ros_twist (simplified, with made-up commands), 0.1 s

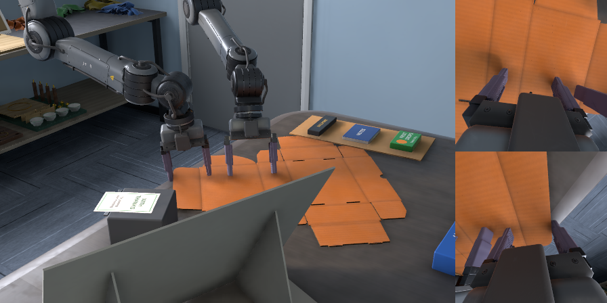R 462 -85 19, 7 8 -99, -61 -78 -11, 81. L 559 29 19, 33 -26 -91, -61 -79 0, 94. Base. Camera 1424 -806 631, -68 60 -42, 67 74 -3

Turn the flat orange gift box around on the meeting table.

right_twist: {linear: {x: 0.007, y: 0.016, z: 0.051}, angular: {x: 0.53, y: -0.35, z: 0.00}}
right_gripper: {position: 0.080}
left_twist: {linear: {x: 0.000, y: 0.000, z: 0.000}, angular: {x: 0.00, y: 0.00, z: 0.00}}
left_gripper: {position: 0.094}
cmd_vel: {linear: {x: -0.003, y: -0.003}, angular: {z: -0.01}}
